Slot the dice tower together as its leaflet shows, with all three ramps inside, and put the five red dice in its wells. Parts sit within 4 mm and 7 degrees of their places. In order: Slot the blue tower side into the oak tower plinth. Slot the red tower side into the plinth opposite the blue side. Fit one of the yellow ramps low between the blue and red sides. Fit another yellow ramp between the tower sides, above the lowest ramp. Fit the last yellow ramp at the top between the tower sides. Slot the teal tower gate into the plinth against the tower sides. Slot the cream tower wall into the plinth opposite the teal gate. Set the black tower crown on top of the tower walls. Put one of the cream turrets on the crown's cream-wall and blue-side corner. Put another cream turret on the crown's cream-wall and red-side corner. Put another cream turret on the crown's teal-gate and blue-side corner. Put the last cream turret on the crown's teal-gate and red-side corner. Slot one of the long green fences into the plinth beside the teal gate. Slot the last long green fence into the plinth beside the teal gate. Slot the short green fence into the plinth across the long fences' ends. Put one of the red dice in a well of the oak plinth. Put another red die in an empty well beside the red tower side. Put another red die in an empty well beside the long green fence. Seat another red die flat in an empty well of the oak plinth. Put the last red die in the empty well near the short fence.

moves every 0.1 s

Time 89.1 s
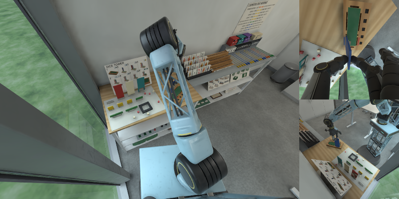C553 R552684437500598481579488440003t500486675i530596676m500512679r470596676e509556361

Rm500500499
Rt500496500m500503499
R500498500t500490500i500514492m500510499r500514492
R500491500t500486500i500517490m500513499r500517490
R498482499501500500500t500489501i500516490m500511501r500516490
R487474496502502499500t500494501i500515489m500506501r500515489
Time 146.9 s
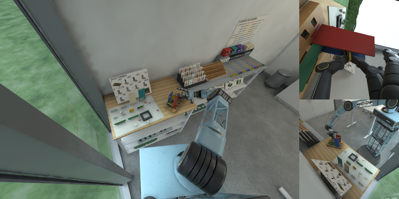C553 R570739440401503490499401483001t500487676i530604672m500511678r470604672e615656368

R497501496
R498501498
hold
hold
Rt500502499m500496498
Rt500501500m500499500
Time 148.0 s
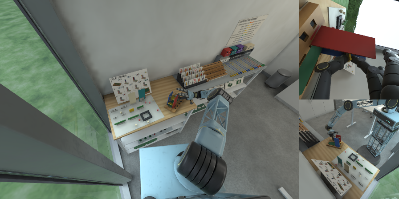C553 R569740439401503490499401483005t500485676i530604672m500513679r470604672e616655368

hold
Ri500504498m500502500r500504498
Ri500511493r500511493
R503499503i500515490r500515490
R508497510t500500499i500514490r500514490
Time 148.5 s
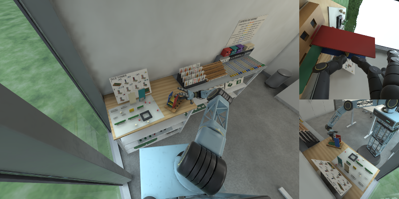C553 R570739440401503490499401483012t500481676i530616664m500516679r470616664e615656368

R511496515i500510492r500510492
R512496516i500506495r500506495
R509496512
Ri500503497r500504497
Rr500502498
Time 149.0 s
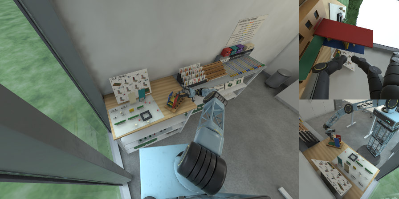C553 R574738446401503490499401483011t500481675i530623659m500516679r470624658e611663368

R500500500
Ri500503497
R500500500i500504496r500503497
R499499500t500499500m500502499r500503497
R497494503t500495500m500505499
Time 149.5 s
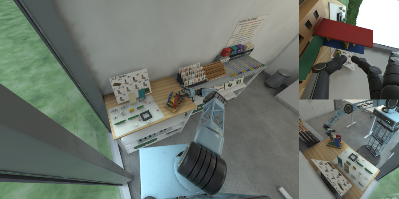C553 R574738446401503490499401483012t500481676i530622660m500517678r470622659e612663368

R493487506t500492501i500503497m500508500
R484477509t500493500m500508500
R475468510t500495500r500504496
R464461509
R457460508501501499500i500503497
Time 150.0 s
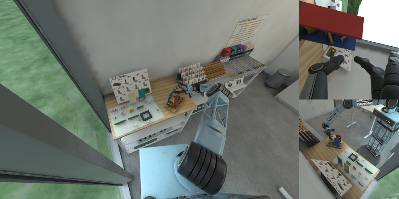C553 R562724450401503490499401483028t500473676i530621661m500525678r470622659e612648371

R459465505502505497500e504437505
R465474502504509495500
R471480499505512494500i500503497
R470482499506513494500
R467484498506515492500i500503497e508444489
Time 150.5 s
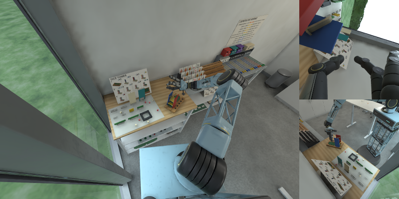C553 R545712451401511508488404477029t500473676i530618662m500525678r470622659e616619370

R462485496506516491500i500503497
R461486494506516490500i500503497
R468491494505514491500i500503497
R476497494503511493500e521488481
R480500494502509494500i500505496e539513472
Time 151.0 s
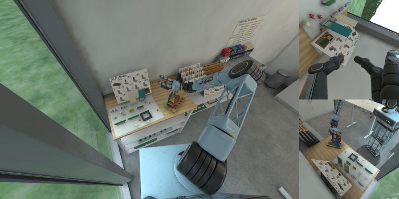C553 R528708449408523532469409474029t500473676i530615665m500525678r470622659e622601363

R481499494502508495500i500506495e551533464
R482496496502508495500e549543463
R481497496502509495500i500505496e541547466
R480499496502509495500i500505496e534551468
R479500494502509494500i500505496
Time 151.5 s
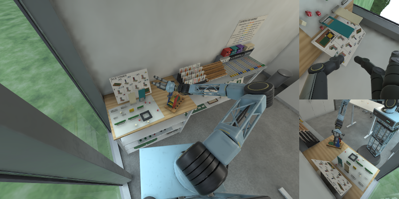C553 R518706447416530545457413477029t500473676i530622660m500525678r470622659e642620347

R479501494502509494500i500503497
R478500494502510494500
R478503493501510494500
R477503492501510494500e498566484
R474505491501511494500e490562490
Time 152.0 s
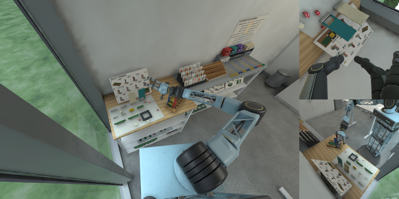C553 R507708444428537558444419483029t500473676i530624657m500525678r470622659e648652337

R472506490501512493500e483558497
R479506492501510494500e484544500
R489502496e491523500
hold
R500501500
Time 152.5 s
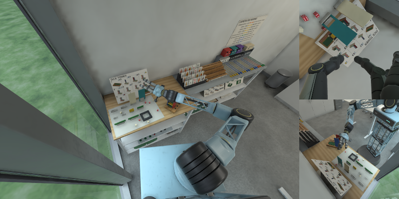C553 R500710442437541566437423488029t500473676i530624657m500525678r470622659e642669336

hold
hold
hold
Re501495502
Re502487505
Re502480508
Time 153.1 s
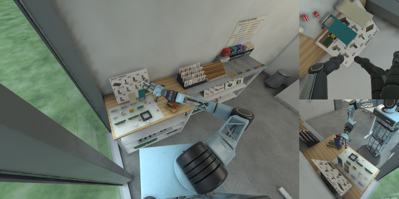C553 R501710442437541566437423488029t500473676i530624657m500525678r470622659e643667337

Re501477510
Re501476510
Re500477510
Re500478509
Re499478509
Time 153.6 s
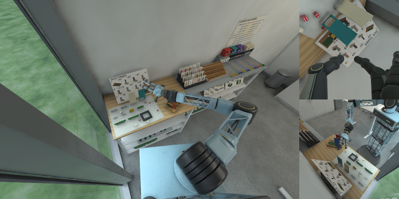C553 R500710442437541566437423488029t500473676i530624657m500525678r470622659e643656342

Re499477509
Re498478509
Re498480508
R500499500e497480508
Re497479508
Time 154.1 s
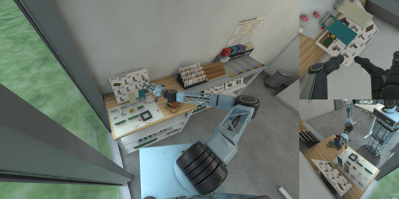C553 R500711442437541566437423488029t500473676i530624657m500525678r470622659e642646346

Re497479508
Re495479509
Re496479508
Re495480508
Re494482508
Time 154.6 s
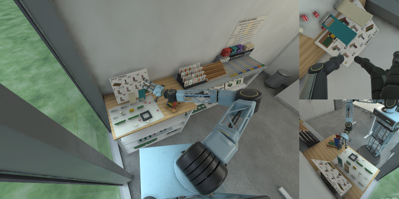C553 R501710442437541566437423488029t500473676i530624657m500525678r470622659e640636350

Re494480508
Re494478509
Re493479508
Re492481508
Re492479508
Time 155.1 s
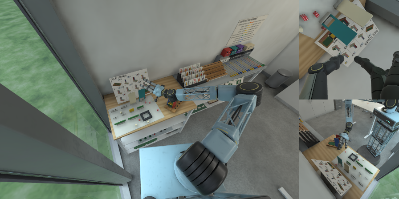C553 R501710442437541566437423488029t500473676i530624657m500525678r470622659e637626354

Re490478509
Re489478509
Re490479508
Re488477509
R500499500500500500500e487476509
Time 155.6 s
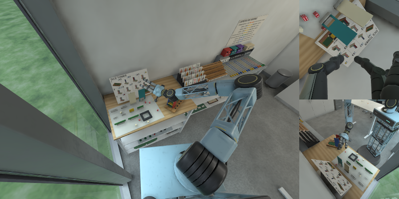C553 R501710442437541566437423488029t500473676i530624657m500525678r470622659e632616358

Re486478509
Re485479509
Re484478509
R499500500e483477509
Re482477509
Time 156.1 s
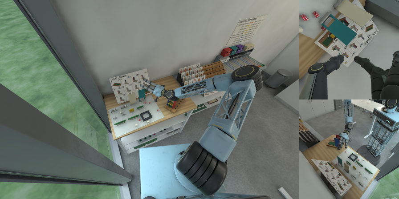C553 R501711442437541566438423488029t500473676i530624657m500525678r470622659e625606362

Re481476509
Re479476509
Re478477509
Re476476509
Re475477509
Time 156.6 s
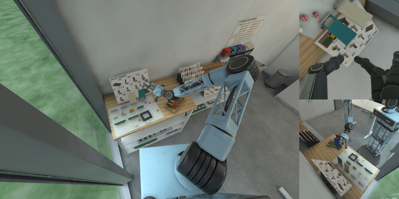C553 R501710442437541566438423488029t500473676i530624657m500525678r470622659e614595366

Re473477509
Re471478509
Re471479508
Re472479507
Re470481507
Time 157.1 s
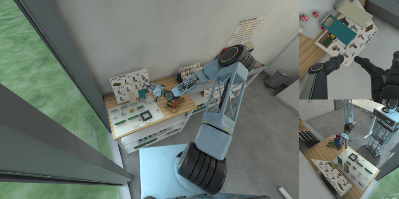C553 R501710442437541566438423488029t500473676i530624657m500525678r470622659e601584370

R499499500500500500500e469482507
Re469482506
Re467484506
R499500499500502500500e467485506
R497500498498506499500
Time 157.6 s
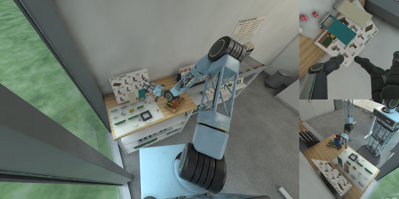C553 R500710442437541566438422489029t500473676i530624657m500525678r470622659e586576374

R494501497496511499500
R490502495494516499500
R487505493492520499500
R483505491491522500500
R481506489491523500500
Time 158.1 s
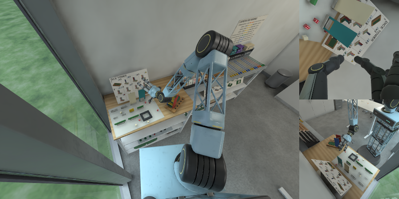C553 R496712439456549575438423514029t500473676i530624657m500525678r470622659e569571376

R481507489491524501500
R479508489491525501500
R478508488491525502500e451499502
R477508487491526503500e454501501
R476509487490528505500e455503500
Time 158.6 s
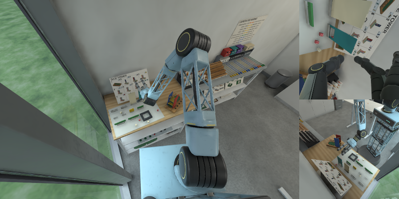C553 R487716434486560579455425549029t500473676i530624657m500525678r470622659e546570377

R475509487490529505500e457506500
R472510486490530507500e463511502
R471512484491533509500e465516504
R470513484491535510500e462517502
R468513484492536511500e464518502
